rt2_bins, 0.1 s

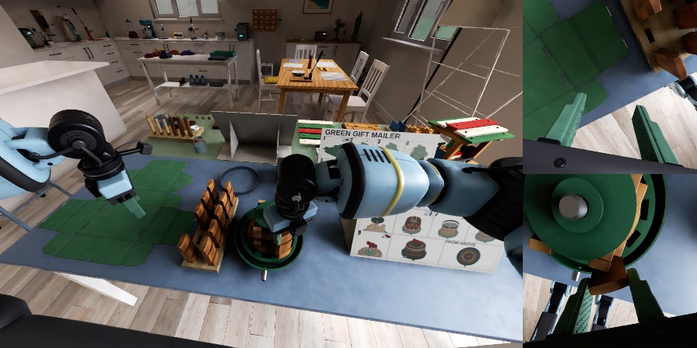R 419 -26 157, 1 0 -100, 52 -86 0, 39. L 423 366 221, 1 0 -100, -68 -73 0, 54. Base. Camera 184 10 586, 73 9 -67, 12 -99 0

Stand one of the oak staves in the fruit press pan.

0 128 128 126 128 128 128 196 128 128 128 128 128 128 130 128 128 128
